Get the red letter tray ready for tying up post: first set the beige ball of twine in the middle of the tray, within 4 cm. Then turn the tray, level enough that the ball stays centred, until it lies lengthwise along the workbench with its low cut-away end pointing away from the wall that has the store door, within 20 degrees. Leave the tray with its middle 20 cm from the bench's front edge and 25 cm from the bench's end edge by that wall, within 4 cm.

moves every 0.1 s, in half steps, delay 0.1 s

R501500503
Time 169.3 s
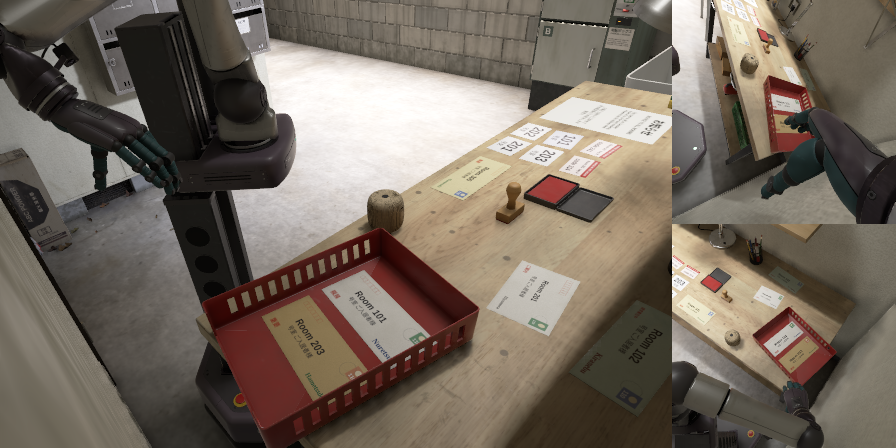C535 R417582396500600500600500495096t515488623i521606624m504606625r487607622l472604602e434506464

R504500500
R514500498498502499500
R535500492498504499500
R563500487497508497500
R594498482496512494500
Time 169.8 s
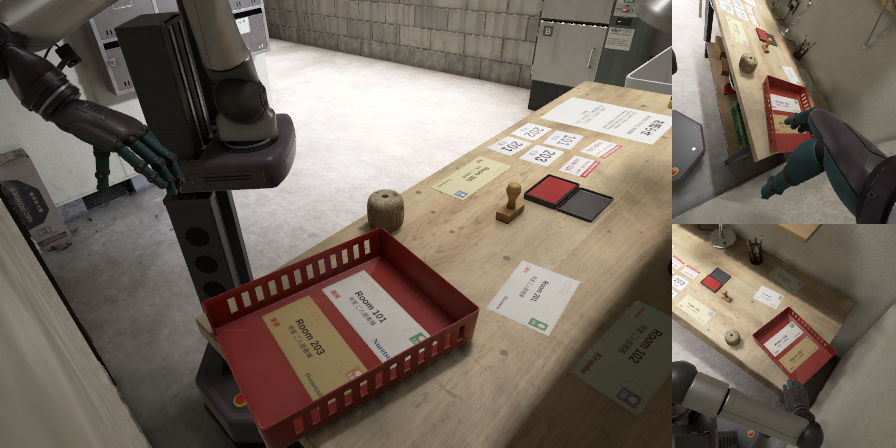C535 R418582395500600500600500495096t515488623i521606624m504606625r487607622l472604602e435506464

R626496479495516491500
R657496485494520489500
R688492495496524485500e519480564
R713490511500528480500e514480575
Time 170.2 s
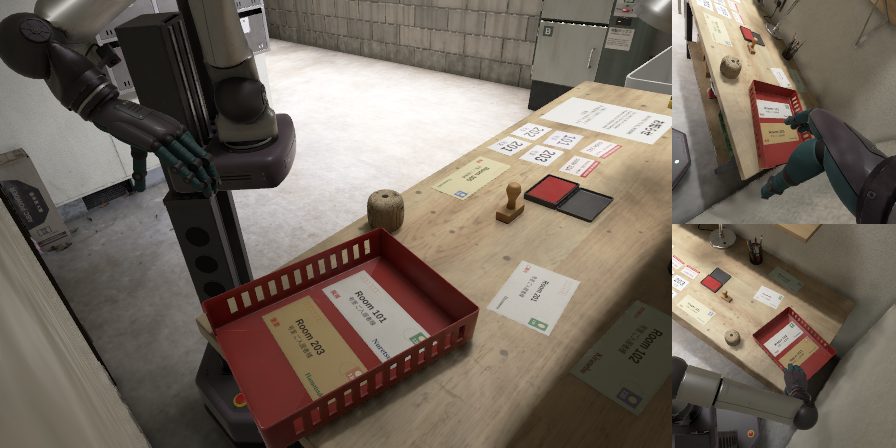C535 R436582392504600498599496487096t515488623i521606624m504606625r487607622l472604602e438504469

R732486533505530476500
R741484557511534472500
R737486575513540471500
R722492588519546469500
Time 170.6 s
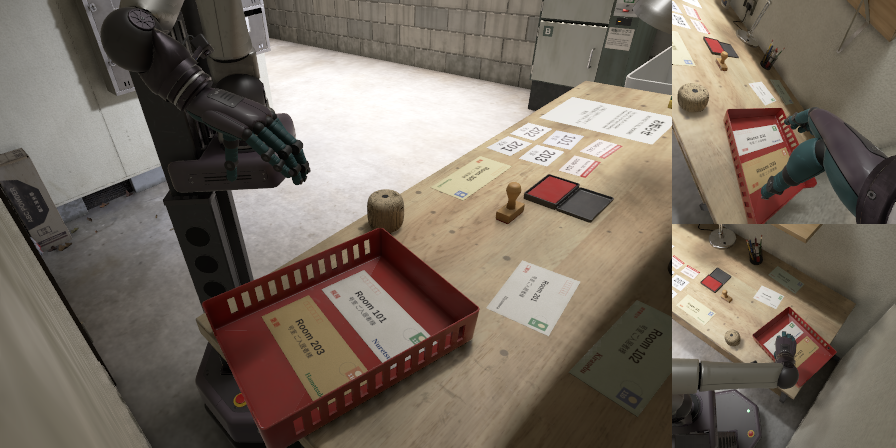C535 R471581394515599498595485471096t515488623i521606624m504606625r487607622l472604602e441501481

R701498600523550469500
R679504614528554469500
R654510624530556470500
R623518623531560470500
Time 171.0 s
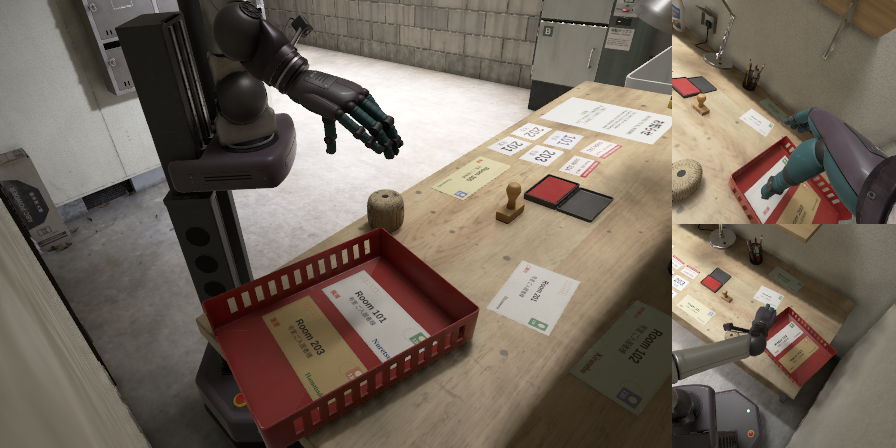C535 R505580409531595503581476446096t515488623i521606624m504606625r487607622l472604602e439499493

R585526601530564474500
R548534568528568478500
R517540539526572481500
R494544523523574484500
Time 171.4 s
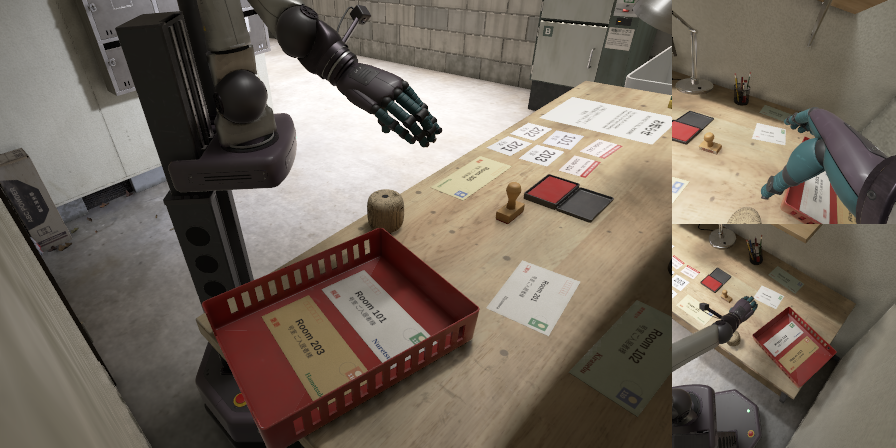C535 R523583426546589505554477419096t515488623i521606624m504606625r487607622l472604602e434500502

R476546518519572487500
R464544516514570489500e486500496
R455542517510566492500
R449538516508560493500
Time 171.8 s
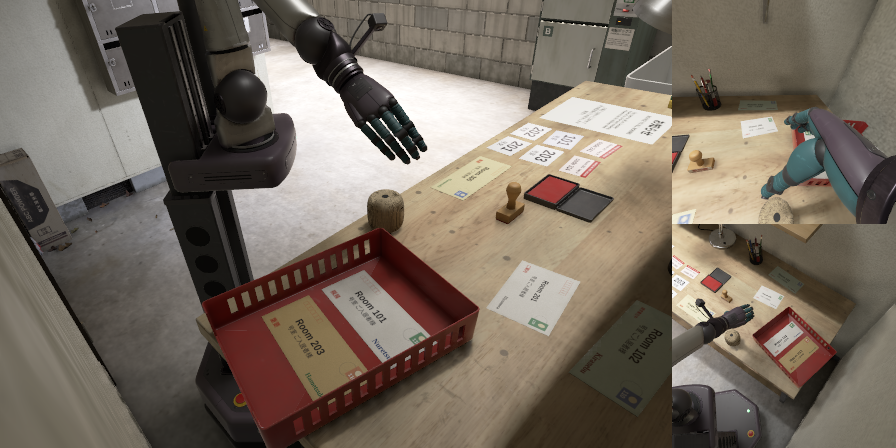C535 R521590429554584495516485402096t515488623i521606624m504606625r487607622l472604602e432500503

R442532515504554495500
R443526513502548496500
R448520513499540497500
R453518511498534499500
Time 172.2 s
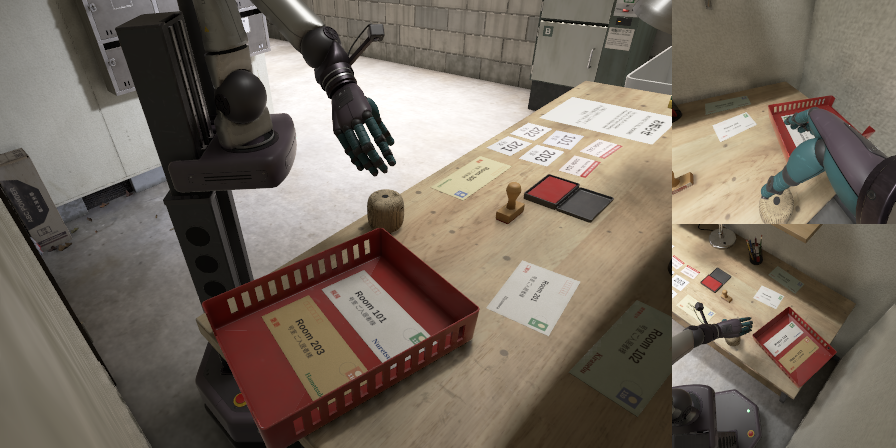C535 R513595431553583481484488402096t515488623i521606624m504606625r487607622l472604602e430500502

R463512509498526499500
R471508506498520499500
R483504503
hold
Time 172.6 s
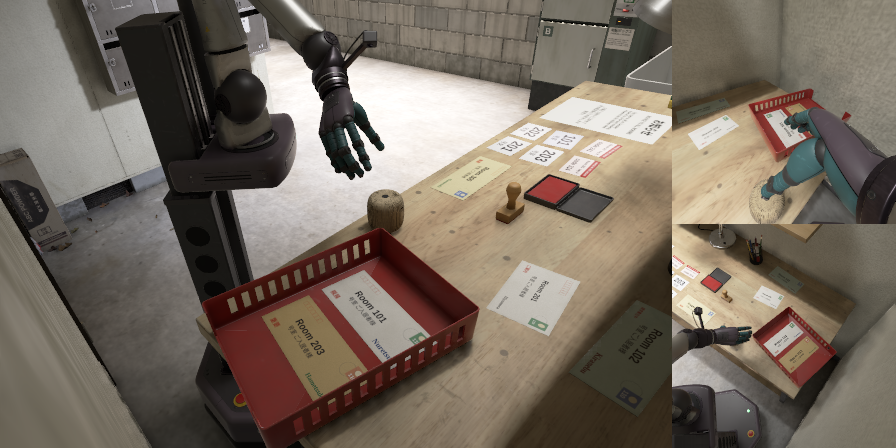C535 R506597432550582472468487406096t515488623i521606624m504606625r487607622l472604602e430500502

hold
hold
R498510514503502503500
R498520532505504504500
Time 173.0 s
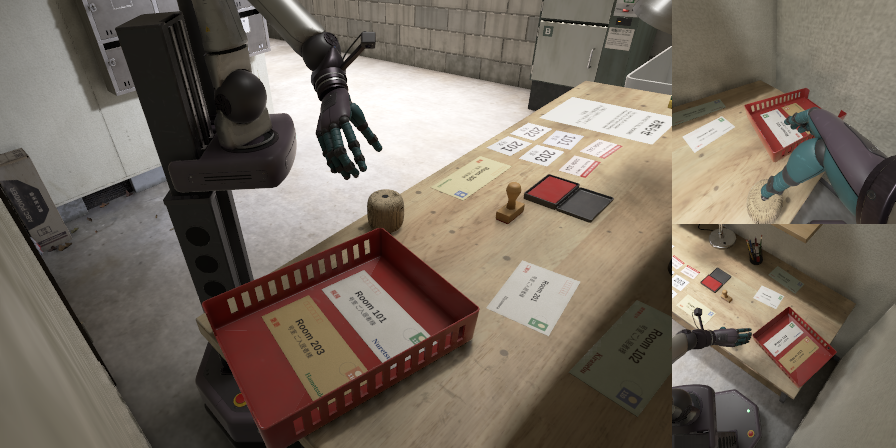C535 R505598433549582470466487407096t515488623i521606624m504606625r487607622l472604602e430500502

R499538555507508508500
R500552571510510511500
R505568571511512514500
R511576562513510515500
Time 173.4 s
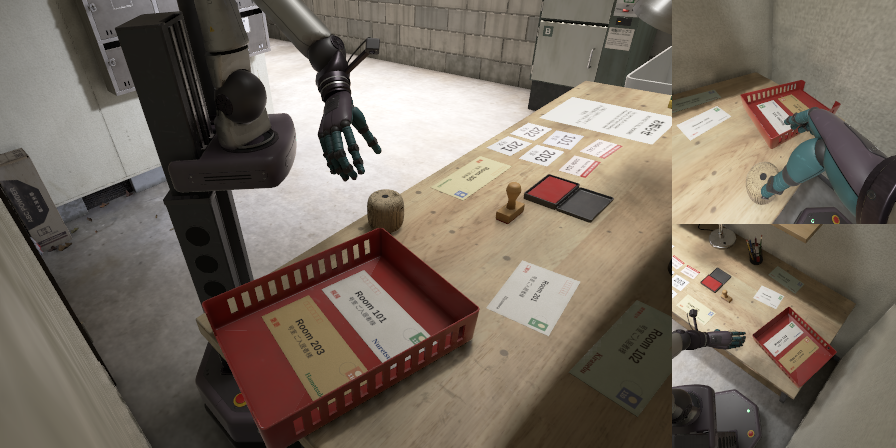C535 R505604441544585472462489408096t515488623i521606624m504606625r487607622l472604602e433500499

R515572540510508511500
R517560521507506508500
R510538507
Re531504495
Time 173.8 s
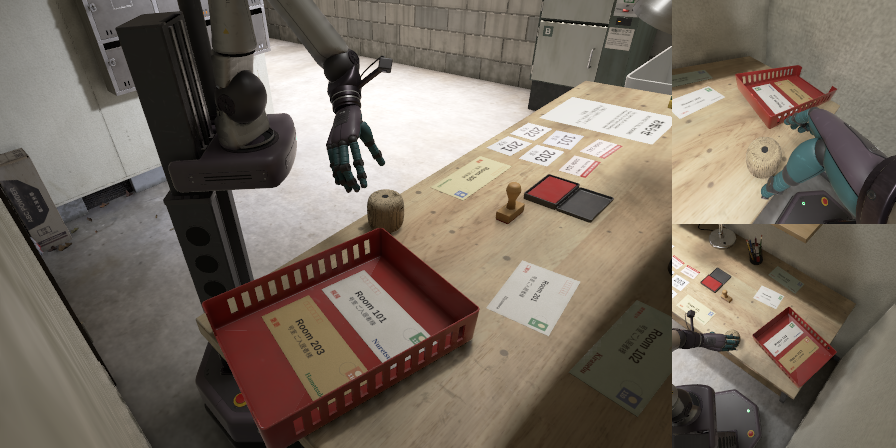C535 R507615448538589474459491409096t515488623i521606624m504606625r487607622l472604602e446500492

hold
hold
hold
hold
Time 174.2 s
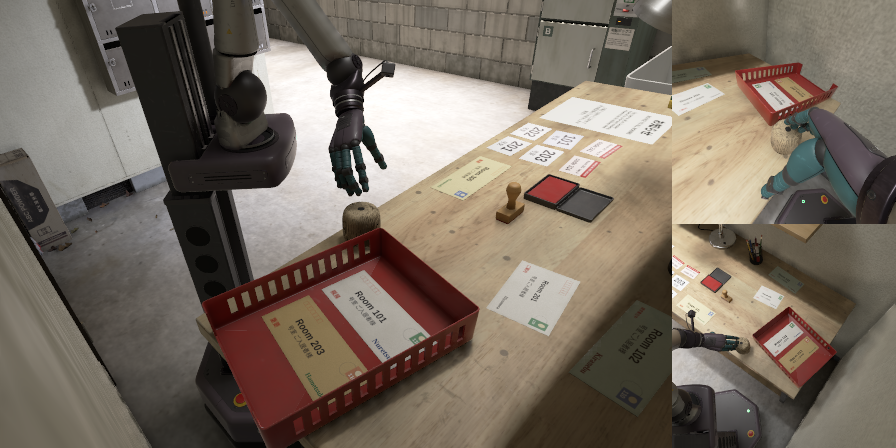C535 R508616448537589474458491409096t515488623i521606624m504606625r487607622l472604602e450500491

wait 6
R487494485500504500500
R475488473500508500500
R458480452500516500500
R448478441500520500500
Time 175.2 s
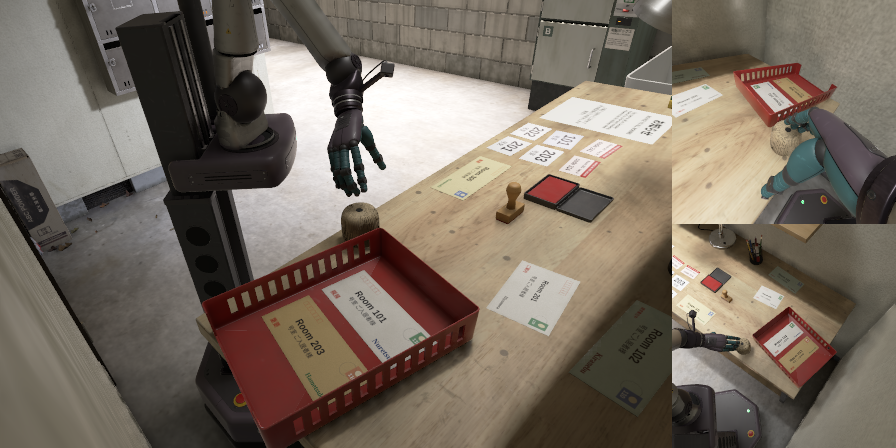C535 R506616446537589474457491410096t515488623i521606624m504606625r487607622l472604602e449500491

R449494434500522500500
R458518439500522500500
R476548451500520500500
R494570464500518500500
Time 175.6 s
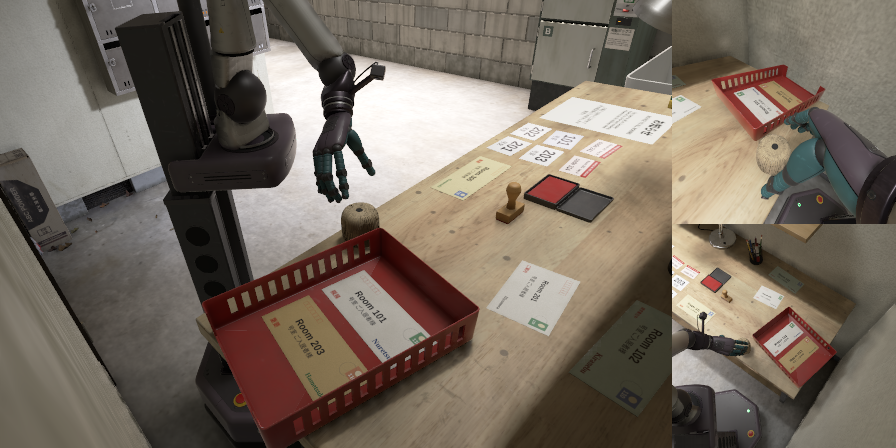C535 R499614437534589470447492415096t515488623i521606624m504606625r487607622l472604602e446500492

R506576478
R509572485
R510560489
R507548490
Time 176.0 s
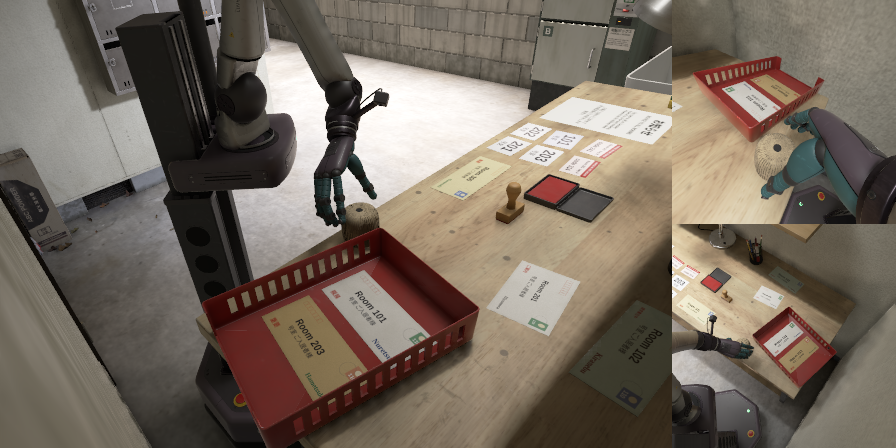C535 R498625432531589468441492420096t515488623i521606624m504606625r487607622l472604602e461504483

R505530494
R501516498
hold
hold
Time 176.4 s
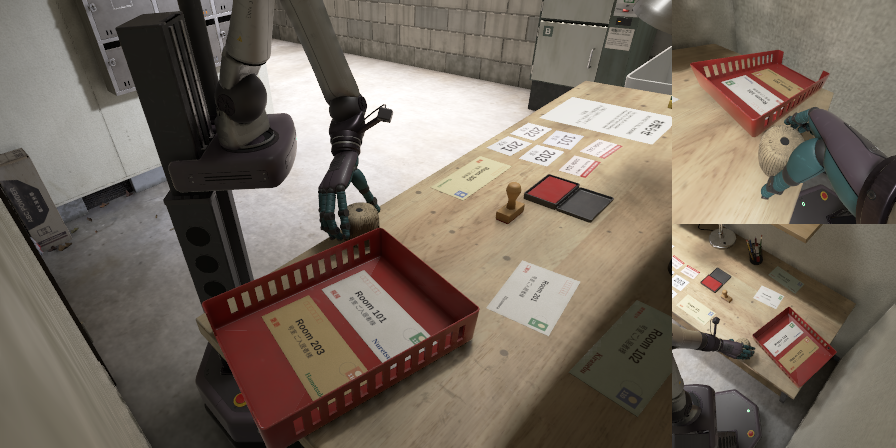C535 R500632431531589468441492420096t515488623i521606624m504606625r487607622l472604602e469507479

hold
R498500499
Rt500505501i500495501m500494500r500494500l500496502
Rt500512501i500488501m500488500r500488500l500491505
Rt500512501i500486501m500488500r500488500
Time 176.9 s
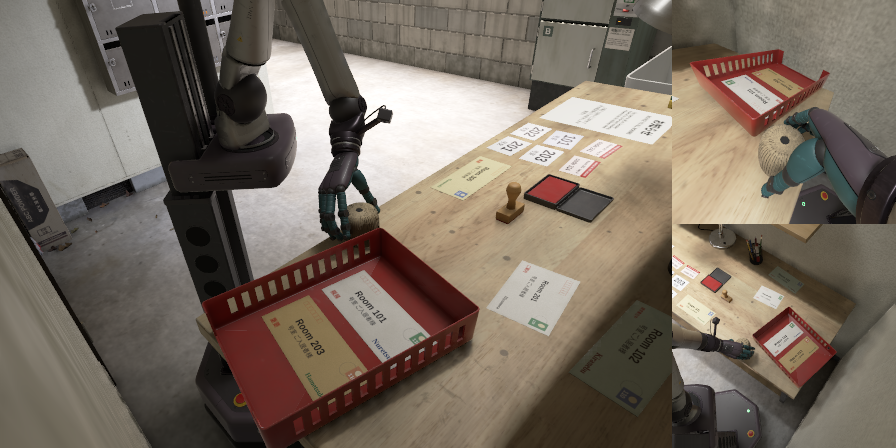C535 R500632431531589467441492420096t515491624i521602625m504603625r488603622l472602604e469507479

Rt500512500i500489500m500488500r500488500l501494503
Rt500512500i500490500m500488500r500488500l501491503
Rt500504500i500499500m500499500r500494500
Rt500507500i500498500m500501500r500497500
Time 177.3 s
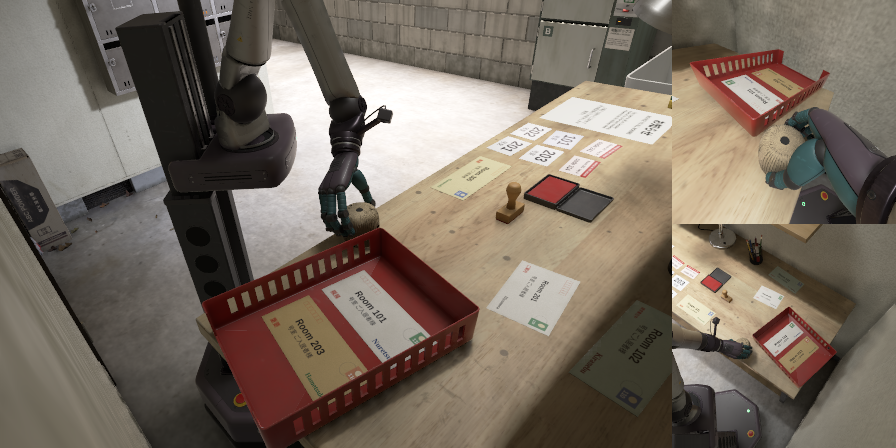C535 R500632431531589468441492420068t515505624i521588626m504588625r488586622l473590609e469507479

Rl500498500
R498496499t500507500i500495500m500498500r500498500l500498500
R498476499i500494500m500496500r500498500l500498500
R497452497t501506500r500498500
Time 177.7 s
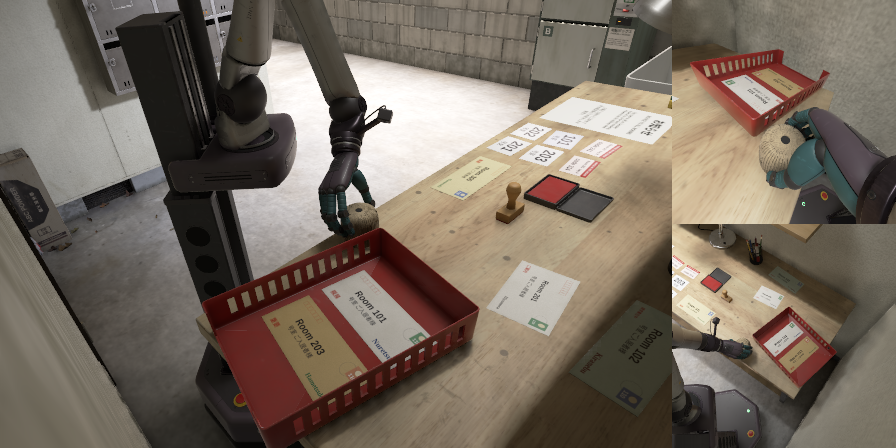C535 R500632431531589468441492420068t515506624i521589625m504590625r488585622l473586609e469507479

R497418492500502500500t501507500l500499500
R494390484
R493372472
R490366460
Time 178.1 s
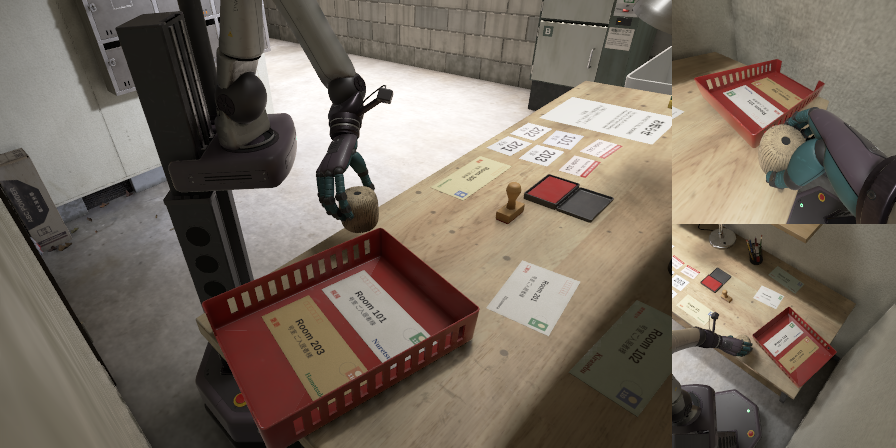C535 R499619429531589467440491420068t515506624i521588625m504589626r488583622l473585609e458503485

R489370444
R485376427500502500500
R485390409
R481406394
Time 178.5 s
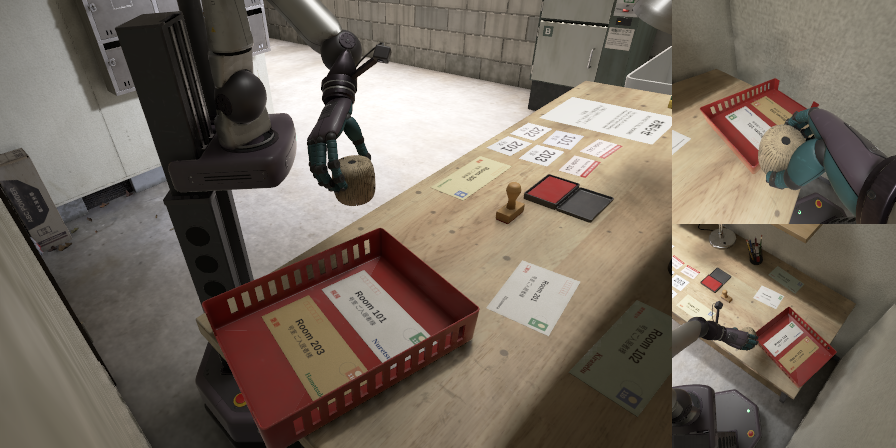C535 R498599420531589467440492421068t515506624i521588625m504589626r488583622l473585609e440499494

R479428380
R477448370
R475476363497502501500
R476500361
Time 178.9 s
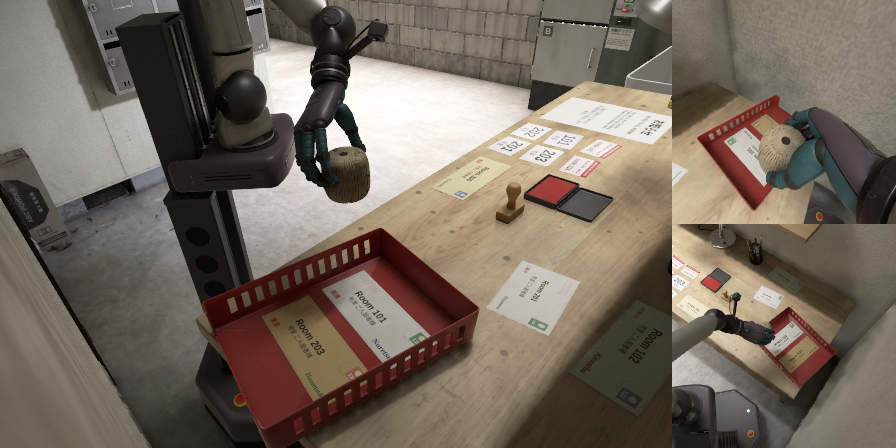C535 R495588402531589468440492421068t515506624i521588625m504589626r488583622l473585609e439499495

R476532366
R479558375498502499500
R480586391
R483604408e573536399
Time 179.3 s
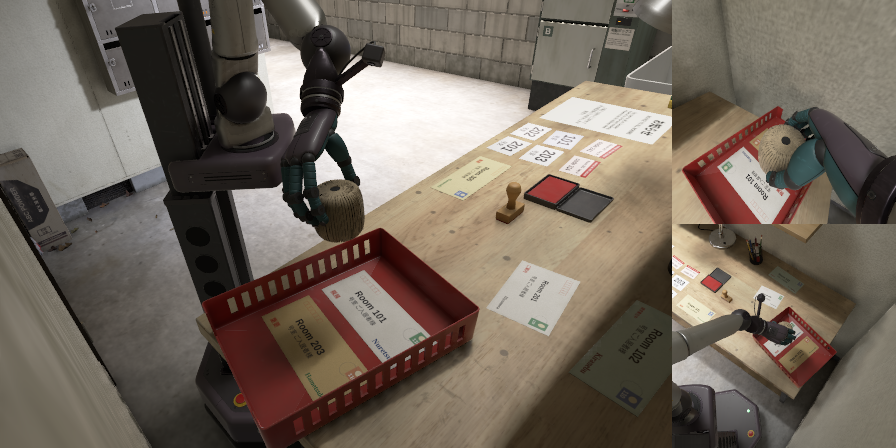C535 R491592381530589467439491421068t515506624i521588625m504589626r488583622l473585609e449501485

R487620432500502500500
R491624454
R496610476
R498586490
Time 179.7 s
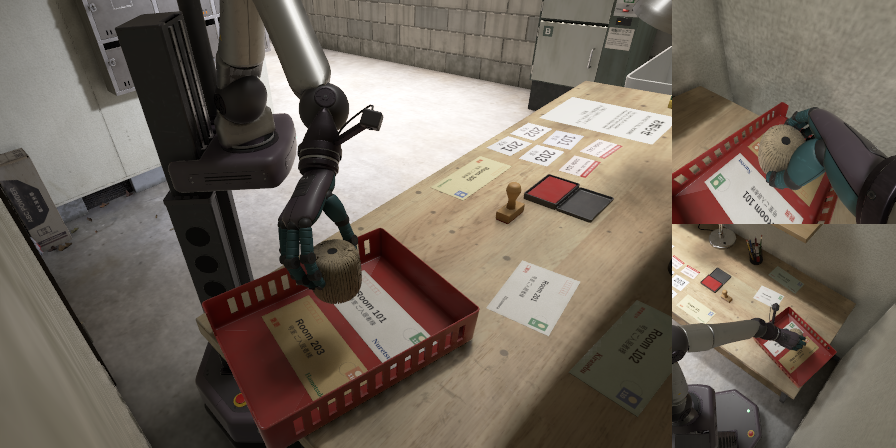C535 R489610369530589466438491422068t515506624i521588625m504589626r488583622l473585609e460507470

R500552500
hold
hold
hold
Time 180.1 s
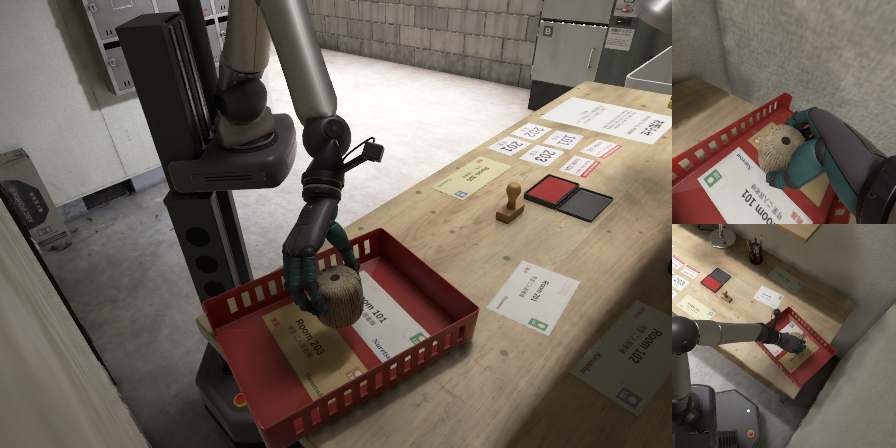C535 R489619368530589466438491422068t515506624i521588625m504589626r488583622l473585609e467511464

hold
hold
R497498501
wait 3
R499516502
R501534503
R501548503
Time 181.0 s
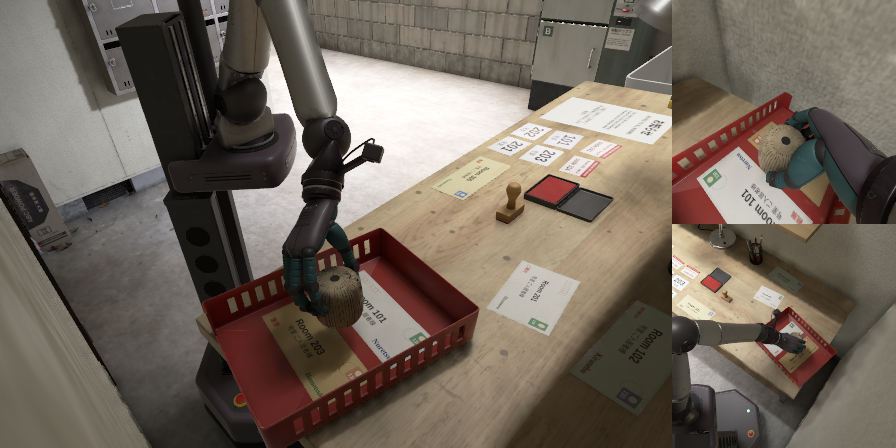C535 R489620368530589466438491422068t515506624i521588625m504589626r488583622l473585609e467511463

R501552503
R499546502
R499538502
R497524501
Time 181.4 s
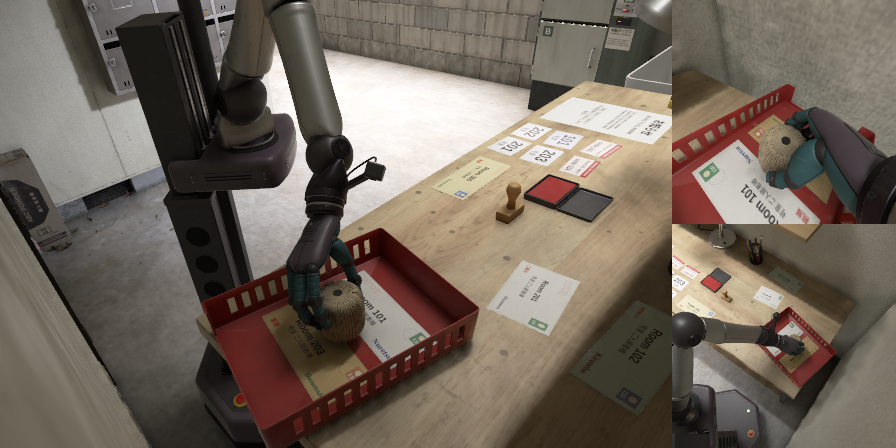C535 R489628368530589466438491422068t515506624i521588625m504589626r488583622l473585609e472515460

hold
hold
hold
hold
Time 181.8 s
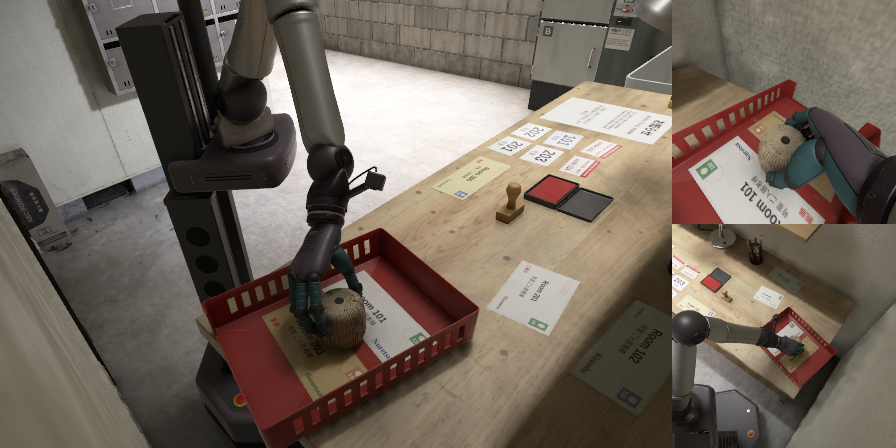C535 R489631368530589466438491422068t516506624i521588625m504589625r488583622l473585609e474517458

Rt501506500i499496500m500498499
Rt500502500i500499500m500499500
R499500502t499499500i500501500m500501500r500501500l500501500
Rt499497500i500503500m500504500r500504500l501501500
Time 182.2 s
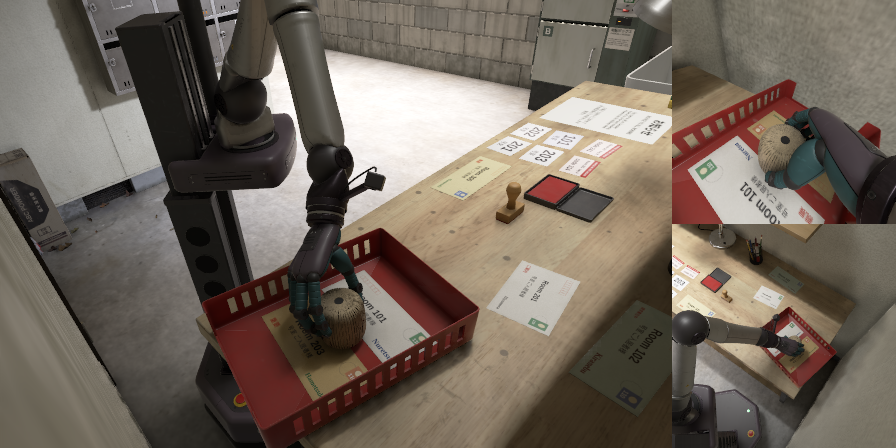C535 R489631368530589466438491422069t516505624i521589625m504589625r488583622l473585609e474517458

R499500502t499495500i500505500m500505500r500506500l500505500
Rt499484499i500511500m500515500r500517500l499516494
Rt500487499m500512500l499515494
Rt500492499r500511499
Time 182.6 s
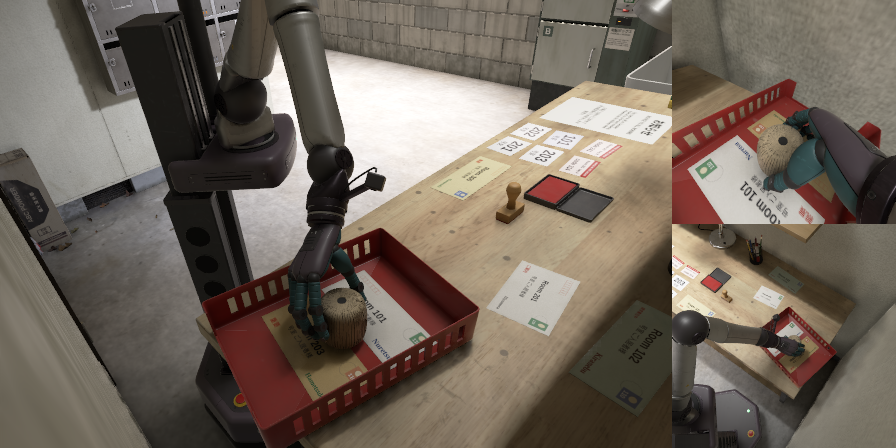C535 R489631368530589466438491422091t515493624i521599625m504600626r488596622l472596606e474517458

Ri500504500r500506500
Rl500501499
Rr500502500
hold
Rl500499501
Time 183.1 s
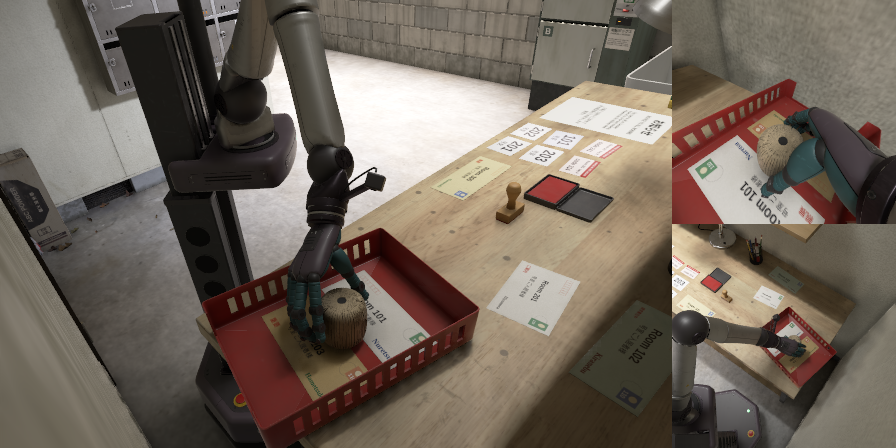C535 R489631368530589466438491422096t515489623i521604625m504604625r487605622l472603603e474517458

hold
hold
Rl500501499
hold
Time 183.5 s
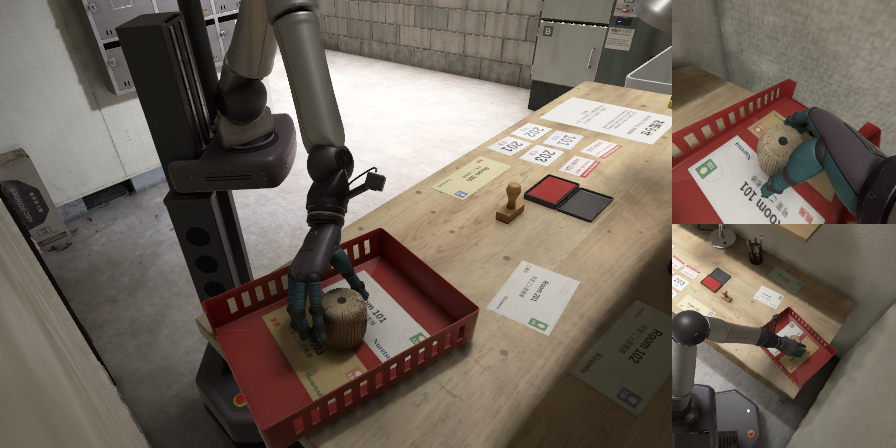C535 R489631368530589466438491422096t515489623i521604625m504604625r487605622l472602604e474517458

hold
R499496502l500501500
R499476502
R500452500
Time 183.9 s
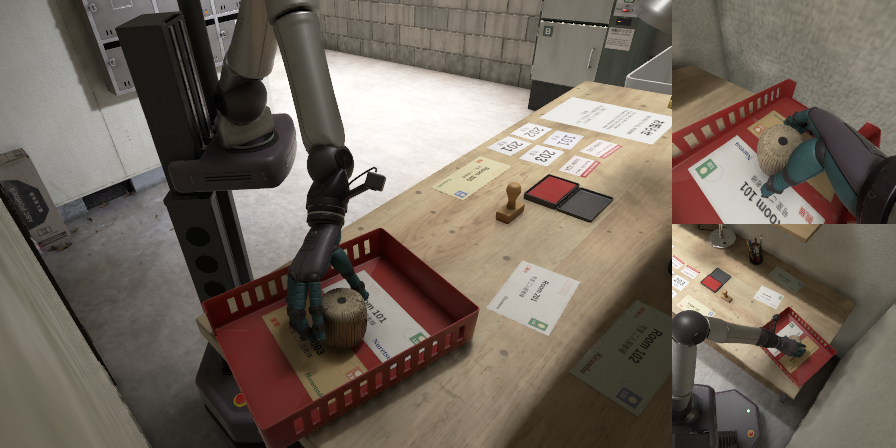C535 R489631368530589466438491422096t515489623i521604625m504604625r487605622l472604602e474517458

R505426498500492500500
R511412494501484498500
R518416491501470498500
R526428488502460496500
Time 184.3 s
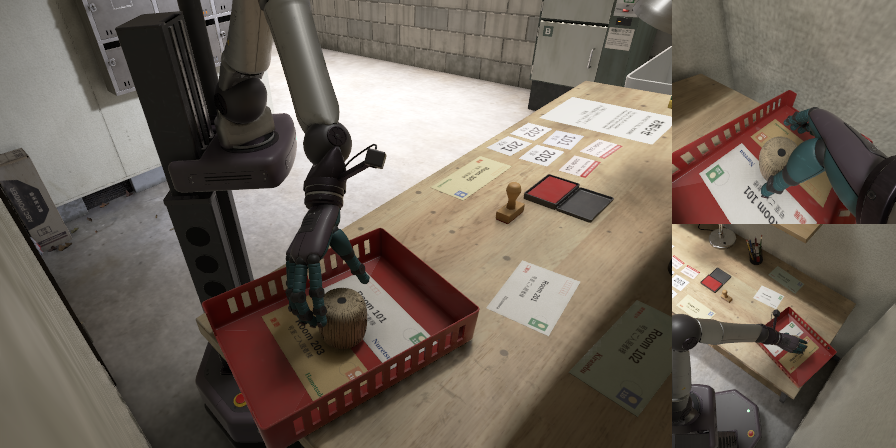C535 R491620368532589468442492419096t515489623i521604625m504604625r487605622l472603603e469513463

R533442482501452498500
R541454479502450496500
R548466478502448496500
R550474477502448496500
